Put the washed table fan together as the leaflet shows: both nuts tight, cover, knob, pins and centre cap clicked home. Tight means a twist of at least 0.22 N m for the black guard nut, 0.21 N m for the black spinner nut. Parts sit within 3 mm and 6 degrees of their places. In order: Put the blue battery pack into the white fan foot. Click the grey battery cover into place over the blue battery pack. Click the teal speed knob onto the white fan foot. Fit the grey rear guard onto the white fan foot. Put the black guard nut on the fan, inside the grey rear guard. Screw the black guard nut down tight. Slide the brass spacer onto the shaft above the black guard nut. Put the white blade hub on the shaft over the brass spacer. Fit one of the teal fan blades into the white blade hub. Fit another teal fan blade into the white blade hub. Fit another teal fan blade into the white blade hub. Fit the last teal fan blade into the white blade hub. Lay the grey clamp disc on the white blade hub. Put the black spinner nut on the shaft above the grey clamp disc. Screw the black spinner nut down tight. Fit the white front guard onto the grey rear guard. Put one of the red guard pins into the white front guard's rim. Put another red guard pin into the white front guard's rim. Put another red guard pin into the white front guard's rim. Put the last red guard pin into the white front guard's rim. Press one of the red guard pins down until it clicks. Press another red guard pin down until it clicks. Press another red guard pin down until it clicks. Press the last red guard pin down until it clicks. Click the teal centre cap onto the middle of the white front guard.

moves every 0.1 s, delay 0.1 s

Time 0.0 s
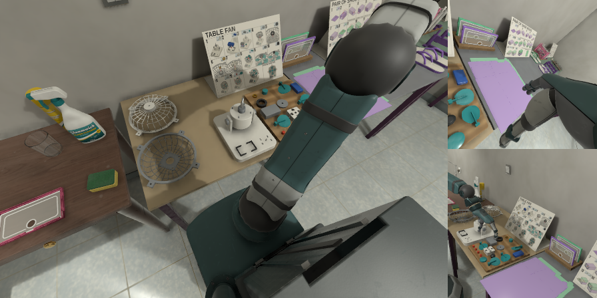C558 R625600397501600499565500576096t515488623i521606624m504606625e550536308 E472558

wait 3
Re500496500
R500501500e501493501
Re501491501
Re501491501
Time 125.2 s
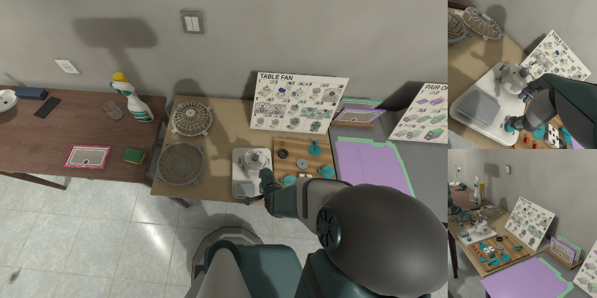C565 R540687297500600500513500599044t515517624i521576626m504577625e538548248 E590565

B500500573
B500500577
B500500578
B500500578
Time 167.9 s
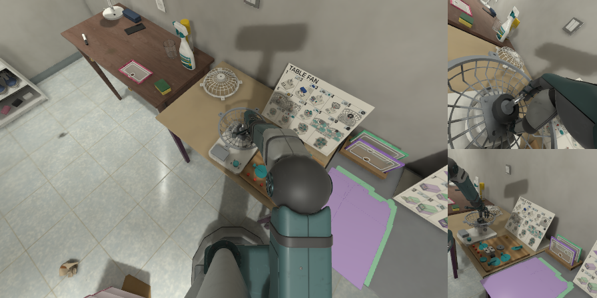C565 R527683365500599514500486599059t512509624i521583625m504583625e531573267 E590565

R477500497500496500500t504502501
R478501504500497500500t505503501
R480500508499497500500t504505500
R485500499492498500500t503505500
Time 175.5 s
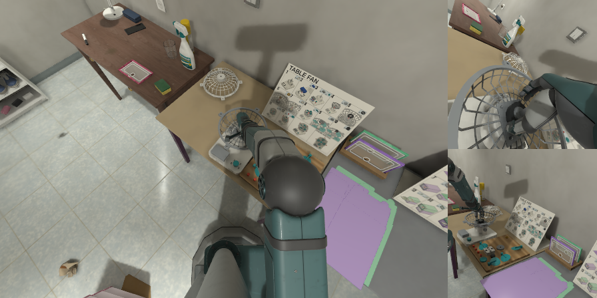C565 R520684363500599514496486599060t515508625i521583625m504583625e528572267 E590565

R500500500
Rt501504500
R494499504500499500500t500504500
R487499508499498500500
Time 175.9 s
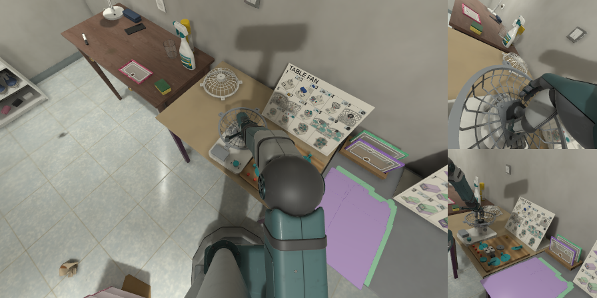C565 R520684363500599514496486599059t517509624i521583625m504583625e527572267 E590565

R485499502493498500500t499505500
R489499490487498499500
R493499482483499499500t498501500
R497499481482499499500t499498500
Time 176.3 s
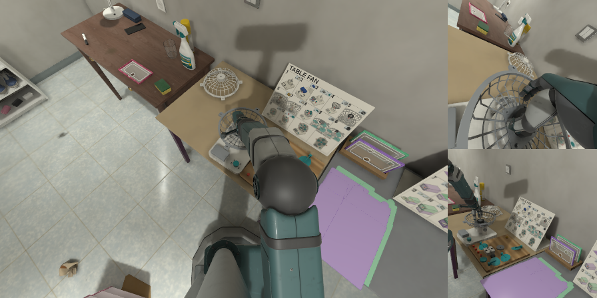C565 R515684363500600505493495600055t516513625i521583625m504583625e525573267 E590565

R505499492487501499500t499497500
R513500505494502500500
R518500508498503500500
R520501503500503500500
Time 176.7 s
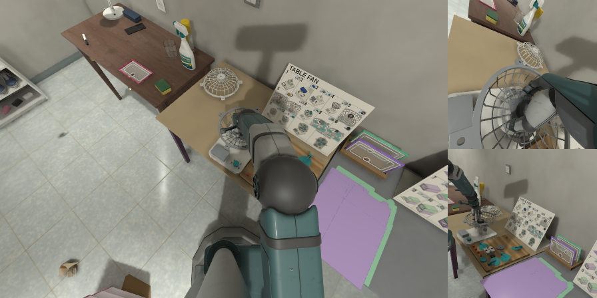C565 R517683359501599487494513599058t515511625i521583625m505584625e526574267 E590565

R520501500500503500500
R520500500500504500500m499497500
R521501496500504500500m499497500
R521501491501503500500i500496500m500499500
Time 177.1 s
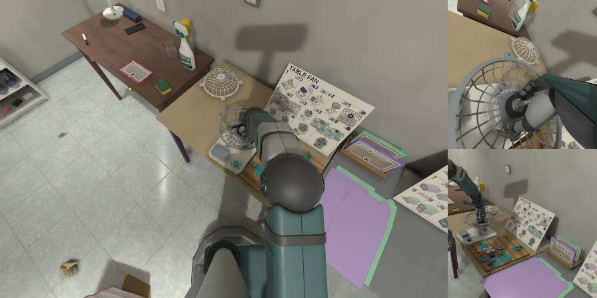C565 R524683360500599486498514599060t515511625i521586625m504584625e529574268 E590565

R515500497506502500500
R507500508513501500500i500494500m500501500
R500500516518500500500i500497500
R496501518519499500500i500500501
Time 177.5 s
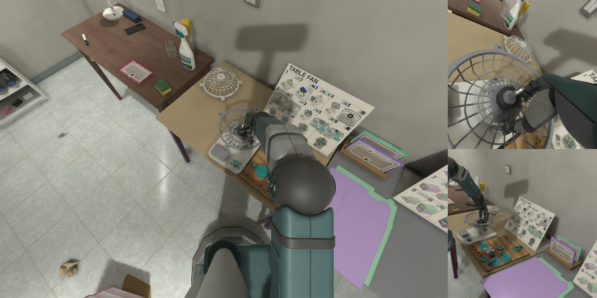C565 R530683361500600496502504600057t515510625i521583625m504583625e532572267 E590565

R490500508513498500500i500501500
R485500495505497500500i500501500
R480500492502497500500
R478500496501496500500t503502500
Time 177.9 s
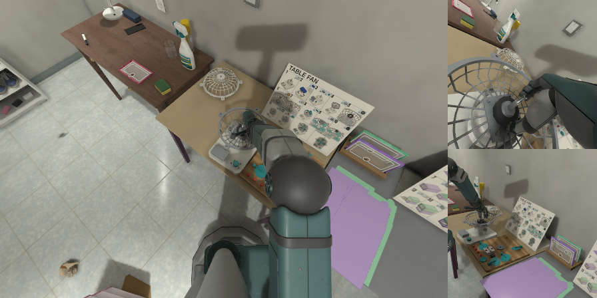C565 R526684364500599514499486599060t513508624i521583625m504583625e530572267 E590565

R478500503500497500500t504504500
R479499508499497500500t504505500
R484500501493498500500t503505500
R489499490487498499500t502506500
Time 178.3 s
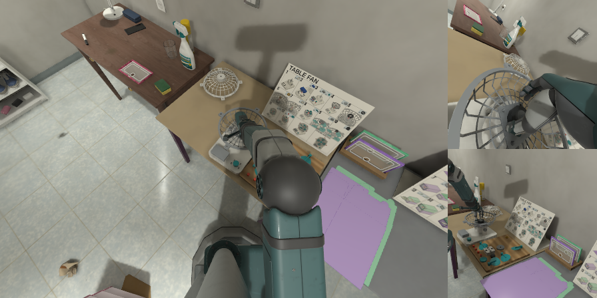C565 R517684365499599514494486599061t515507624i521583625m504583625e526573267 E590565

R494499482482499499500t500502500
R498499481482500499500t499499500
R505499492487501499500t498498500
R512499505494502499500
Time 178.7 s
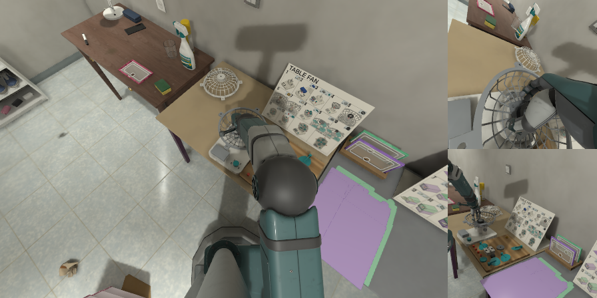C565 R514684358501600491493509599056t516512624i521583625m504584625e525572267 E590565

R518500507498503500500t499499500m500498500
R520500504500503500500
R520500501500503500500m500497500
R521500499500504500500m499495500
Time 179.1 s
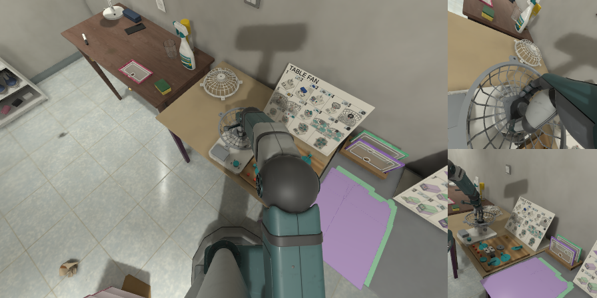C565 R520683360501599486496514599059t515510624i521583625m505587626e528574268 E590565

R520500495500504500500
R520500491501503500500m500499500
R514500498507502500500i499496500m500501500
R507501509514501500500i499494500
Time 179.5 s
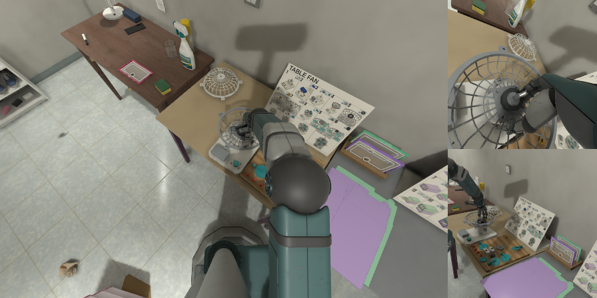C565 R528683358500599487501513599059t515510624i522587625m504582626e531573267 E590565

R501500517518500500500
R496500518518499500500i500499500
R490500507513498500500i500501500
R485500494506497500500
